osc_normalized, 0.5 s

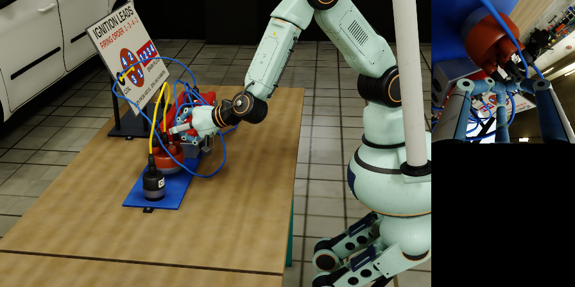R 544 199 128, 87 -27 -41, 46 15 87, 1, tips 0 -4 128, 8 6 134, -11 2 135. Base. Camera 155 1640 770, 17 -89 -42, -98 -17 -3

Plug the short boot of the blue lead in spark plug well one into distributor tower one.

[0.002, 0.004, 0.037, 0.000, 0.000, 0.000, 0.98, 0.000, 0.006, 0.003, -0.004, 0.000, -0.002, 0.002, -0.001, 0.000, 0.000, 0.000, 0.000]
